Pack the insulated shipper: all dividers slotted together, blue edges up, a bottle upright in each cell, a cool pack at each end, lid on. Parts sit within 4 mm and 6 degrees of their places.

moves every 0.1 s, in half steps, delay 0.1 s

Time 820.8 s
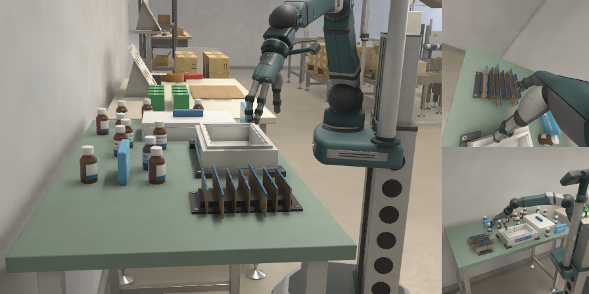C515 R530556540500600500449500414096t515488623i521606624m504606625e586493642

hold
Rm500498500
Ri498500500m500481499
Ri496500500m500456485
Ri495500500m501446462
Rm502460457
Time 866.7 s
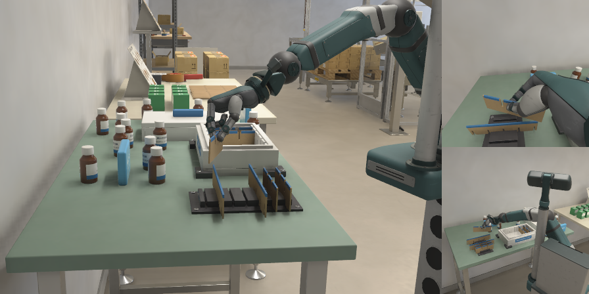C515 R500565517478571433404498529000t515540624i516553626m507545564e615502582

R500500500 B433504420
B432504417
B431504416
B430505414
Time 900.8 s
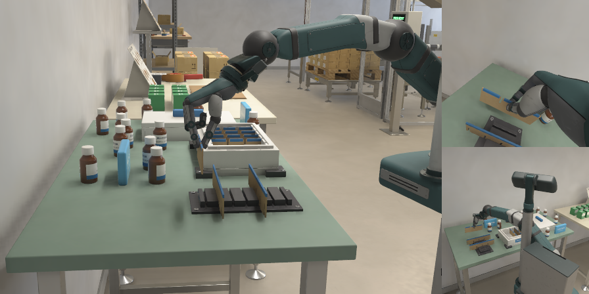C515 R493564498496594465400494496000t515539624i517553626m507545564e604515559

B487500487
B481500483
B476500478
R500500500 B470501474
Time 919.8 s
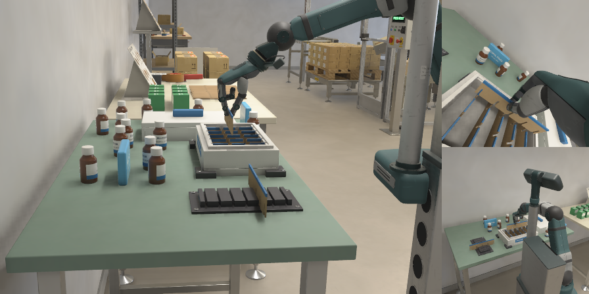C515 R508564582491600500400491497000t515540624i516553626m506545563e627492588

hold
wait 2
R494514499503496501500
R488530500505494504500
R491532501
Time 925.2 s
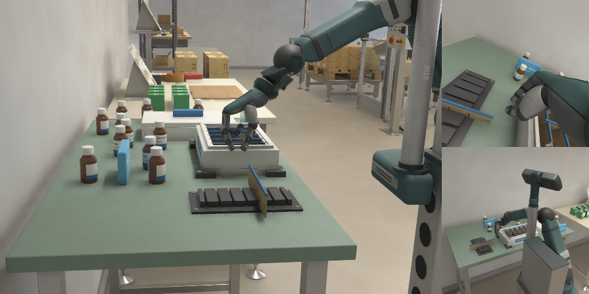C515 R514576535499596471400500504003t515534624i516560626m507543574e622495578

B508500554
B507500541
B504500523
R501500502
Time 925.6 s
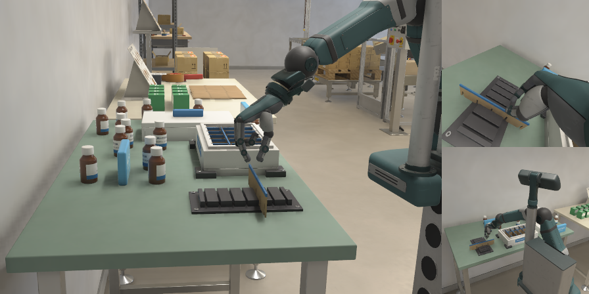C515 R522576514503596472401500488003t515534624i516560626m507543574e622495574

R499500503
hold
hold
hold
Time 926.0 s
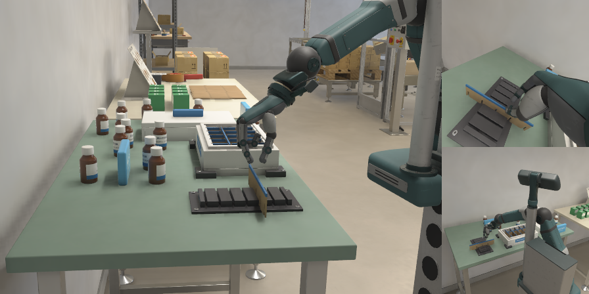C515 R523576513504596472401500487003t515534624i516560626m507543574e622495574

hold
hold
hold
R500518500
R500538500
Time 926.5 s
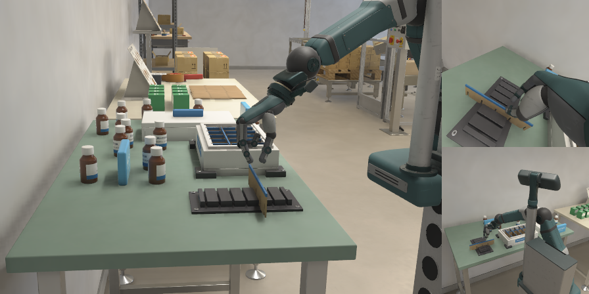C515 R523576513504596472401500487003t515534624i516560626m507543574e622495574

R500544500
R501538502t500504500i500495500
R503526501
R500516500t500504500i501494500
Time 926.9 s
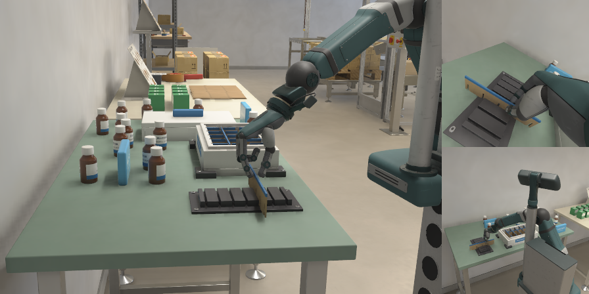C515 R523585513504596472401500487000t515535624i516558626m507543574e619497573

Rt500504500i501494499
Rt500504500
Rt500500499i500498500
Rt501504498i501495498m500500499
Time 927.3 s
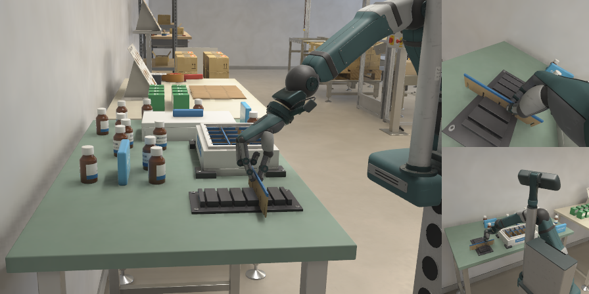C515 R523586513504596472401500487000t515538624i516554626m507543574e619497572

Rt501507498i502491497m500500497
Ri501493497
R500496500m500500497
R501484502m500500497
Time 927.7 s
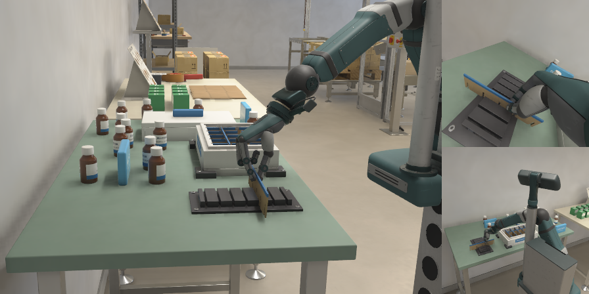C515 R523586513504596472401500487000t515539624i516553625m507543571e619497573

R501468502t500507498i501493498m500500497
R503448505500500500500m500500497
R507434510
R517428530501500502500t501506498i501492497m500500497
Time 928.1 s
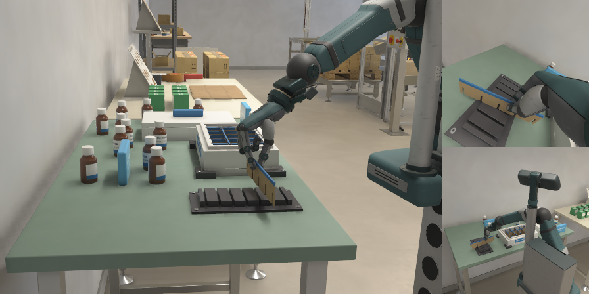C515 R523576514503596472401500487000t515539624i516553626m507543567e623494575

R527434549501502504500
R537450567502502506500
R538470573504502507500m500501498
R533486565503502505500
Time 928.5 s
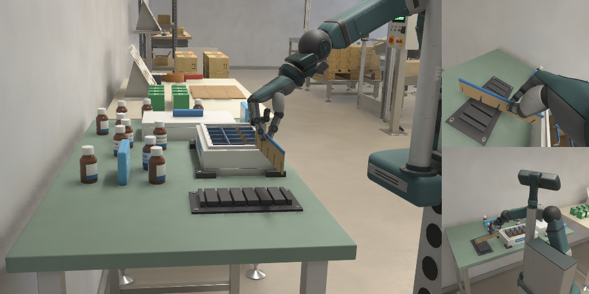C515 R529566525499596473401496489000t515539624i516553625m507543565e632489581

R526494547502502503500
R513498527
hold
R499502503
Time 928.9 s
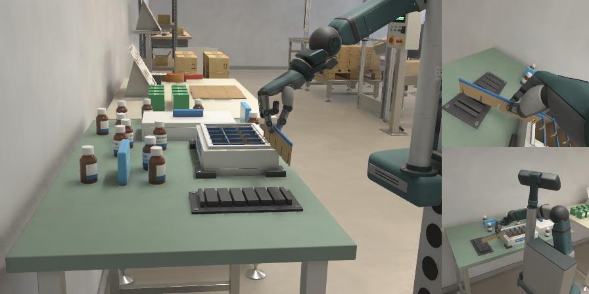C515 R534564534496597474401493490000t515539624i516552625m507544563e640486586

R498502501500500500500
R501500502
hold
B507500501
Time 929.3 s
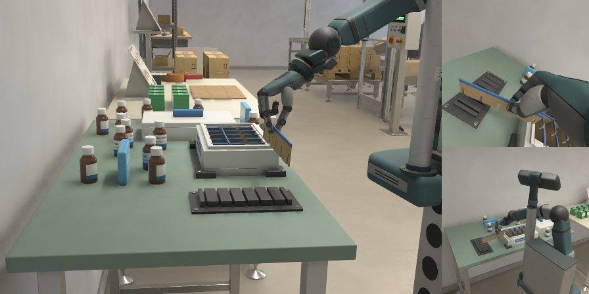C515 R534564534496597474401493490000t515539624i516552625m507544563e640486586

B518500501
B531500501
B542500502
B551500502
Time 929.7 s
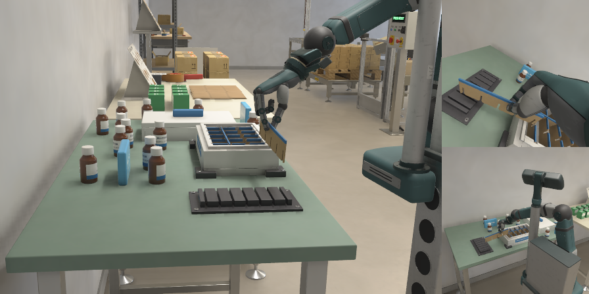C515 R531564543496597474401493490000t515539624i516552625m507544563e638486593

B558500502
B562500502
B565500502
B563500502
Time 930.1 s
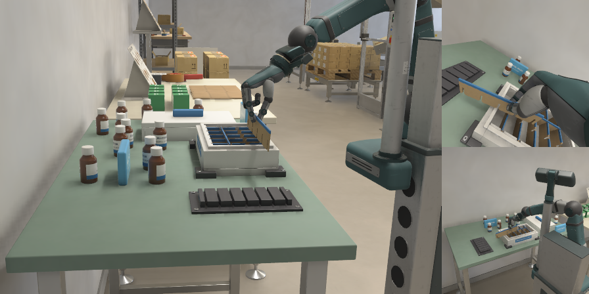C515 R524564567496597474401493490000t515539624i516552625m507544563e631486616

B559500502
B552500501
B544500501
B532500501
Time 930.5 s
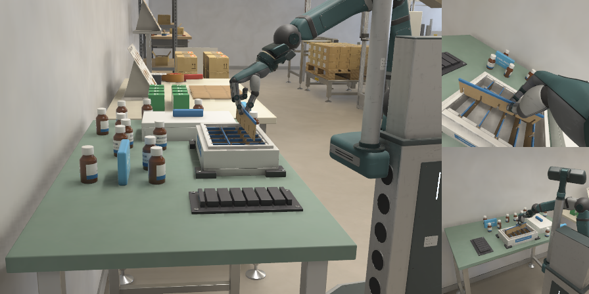C515 R517564590497596474401494489000t515539624i516552625m507544563e624486640

B520500501
hold
hold
hold
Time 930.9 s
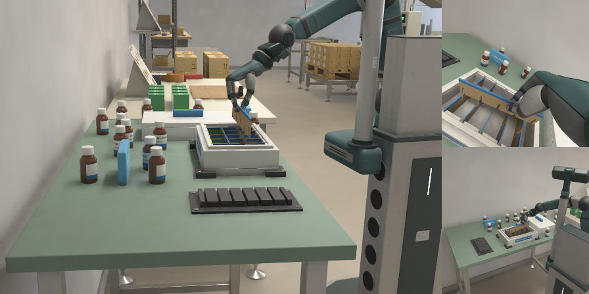C515 R515564595497597474401493489000t515539624i516552625m507544563e621486649

hold
B500500500
hold
hold
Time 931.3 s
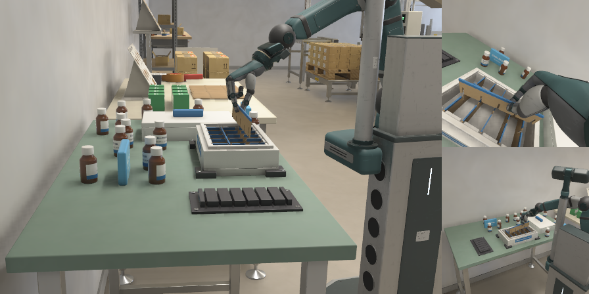C515 R515564596497597474401493489000t515539624i516552625m507544563e621486649

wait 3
R503508501496504498500
R506516501492510496500
R506520501491512494500
R506520501492510496500
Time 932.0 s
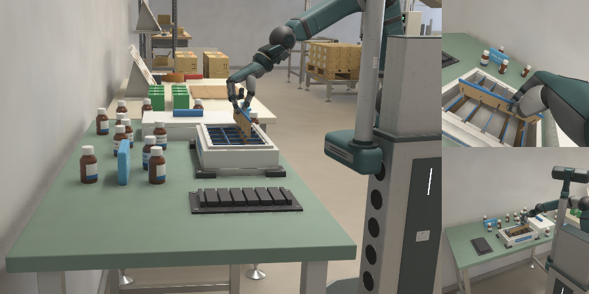C515 R516566596497596472400495492000t515539624i516552625m507544563e621486649

R504522502496506498500
R501522502t502507498i501494498m500501499
R500522500
R500520500
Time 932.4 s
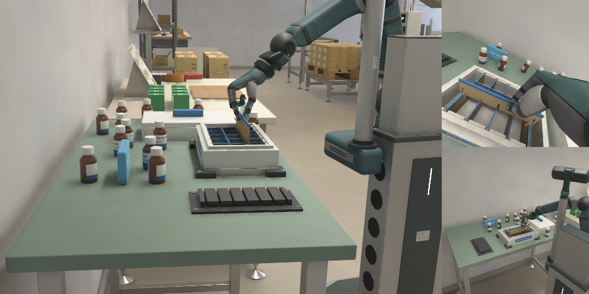C515 R516571596498595468400497497000t515539624i516553626m507545563e619486649

R501512502
hold
hold
hold
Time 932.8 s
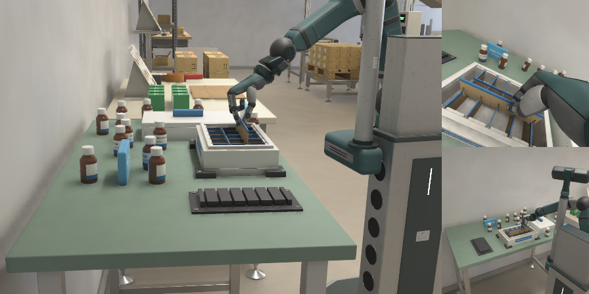C515 R516574596498595468400497497000t515539624i516553626m507545563e619487648

R500508500
R500518500
R500524500
R500524500
R500528500
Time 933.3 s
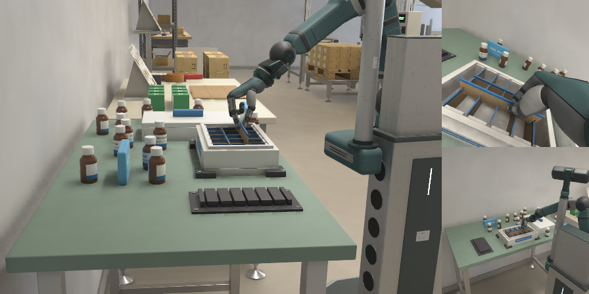C515 R516577596498595468400497497000t515539624i516553626m507545563e617487647

R502530499
R500524500
R501512502t501505498i501495498
R501504502t500502499i500498499
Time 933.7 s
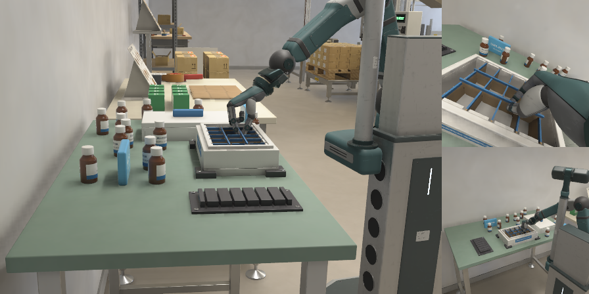C515 R516583596498595468400497497000t515539624i516553626m507545563e615488647

R500502500t500499500i500501500
Rt500497500i500503500
Rt500495500i499505500
Rt500494500i499507500m500499505
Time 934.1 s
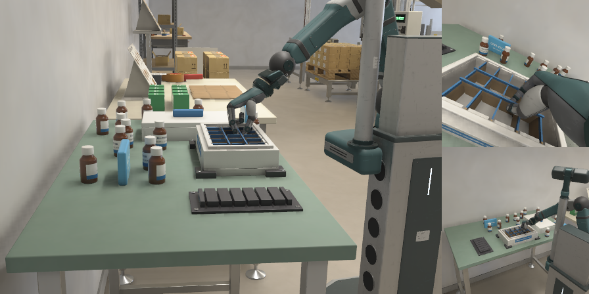C515 R516583596498595468400497497000t515538624i516555626m507545563e614488646

Rt500497500i499505500m500499504
Ri500502500m500499507
Rm499501504
Rm499501504
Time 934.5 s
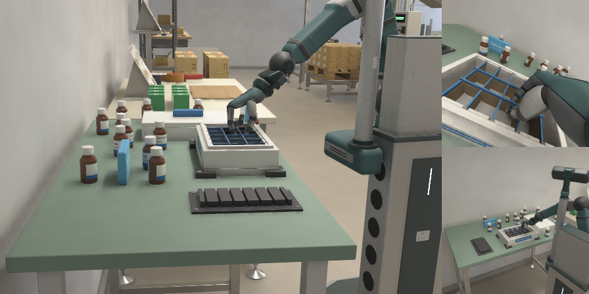C515 R516583596498595468400497497004t515533624i516560625m507544569e614488646

Rm500500502
Rm500500502
Rm500500502
R500496500m500500502
R502480499
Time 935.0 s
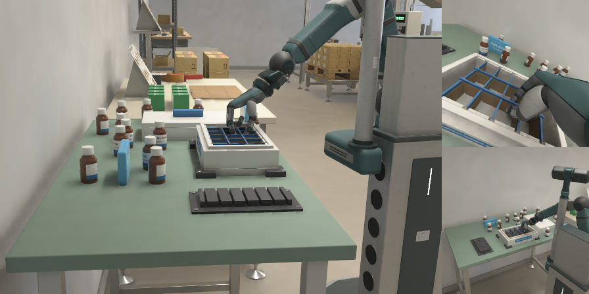C515 R516583596498595468400497497004t515533624i516560625m506545572e614488646

R503464501m500499501
R501458502m500499501
R500464500
R499480498
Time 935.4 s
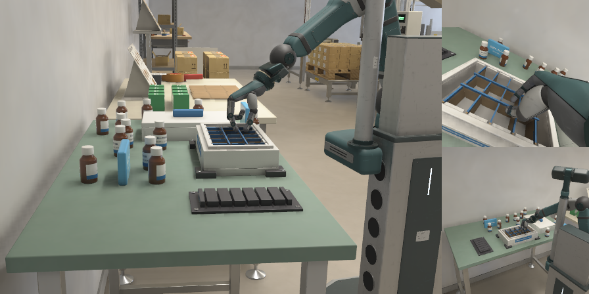C515 R517577596498595468400497497004t515533624i516560625m506544574e617487648

hold
R500500500
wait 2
Rt500495502i499507502m500500504
Rt500482503i499522503m499502519
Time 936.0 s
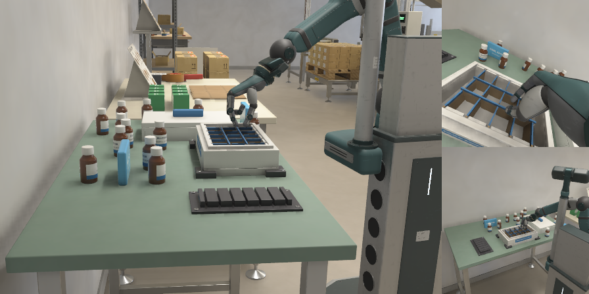C515 R516575596498595468400497497004t515533624i516561626m506543574e618487648

Rt500467501i502534500m498523541
Rt500463498i506534497m497555544
Rt500472496i506524496m499552528
Rm500538508
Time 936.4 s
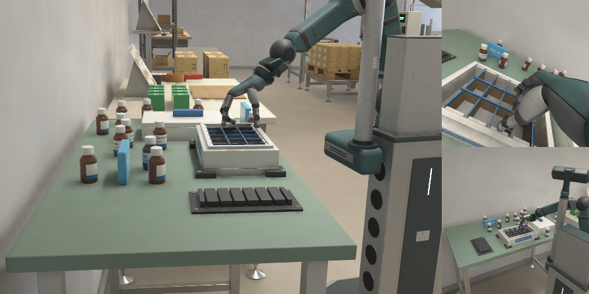C515 R516575596498595468400497497087t515493625i520602625m504589625e618487648

Rm501517500
hold
hold
R499486524500504500500t500510501i500495501m500494499
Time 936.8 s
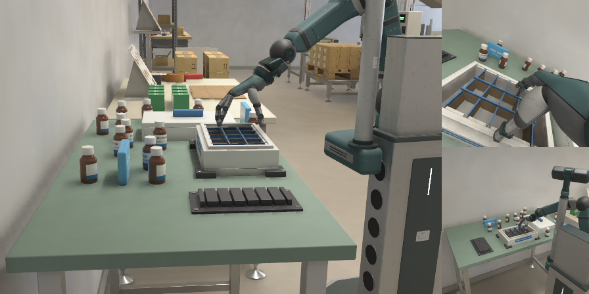C515 R516575596498595468400497497096t515488623i521606624m504606625e618487648

R496474553503508501500t500517501i500488501m500488500
R493476581506510501500t500515501i500486501m500488500
R490486598509512499500t500513500i500489500m500487500
R488492606509512499500t500513500i500489500m500488500
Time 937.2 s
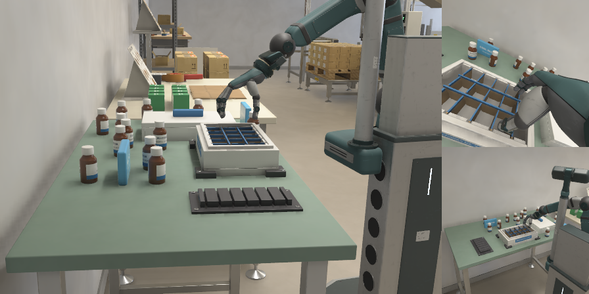C515 R515570611496596472400497504070t515506624i521590626m504592625e623485652

R487494611510514501500t500513500i500489500m500488500
R488496613510514501500t500511500i500489500m500488500
R488500613509514499500t500503500i500489500m500489500
R488500613509514499500t500502500i500495500m500495500
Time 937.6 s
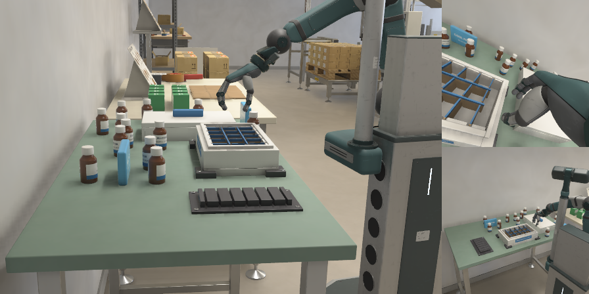C515 R513569631493597477401496513044t515519624i521578626m505578625e625485655

R488500613509514499500t500499500m499500500
R487498616509514499500t500505499i500497499m500499499
R487498616509514496500t500502500i500498500m500498500
R489500615509514496500t500502500i500497500
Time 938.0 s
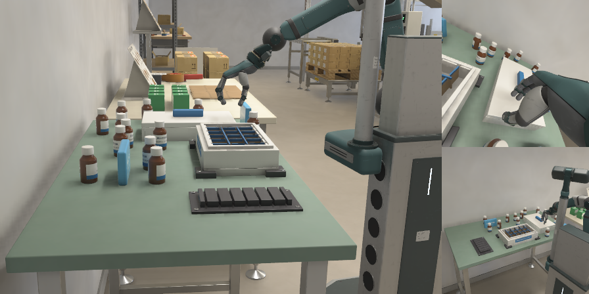C515 R510569654493598484403496523038t515521624i521573625m504574625e625485658

R489500615508514497500t500499500i500501500m500501500
R489500615508514497500i500501500m500499500
R487498616508512497500i500501500m500499500
R487500616508512497500m500499500
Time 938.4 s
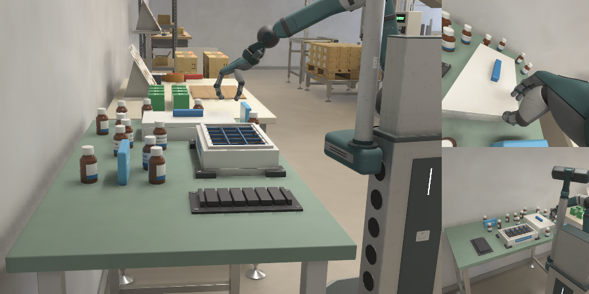C515 R508569677494599490406498533038t515520624i521573625m504573625e621486661

R489500615508512497500
R489498615508510497500
R491500614508510495500
R491500614507508496500
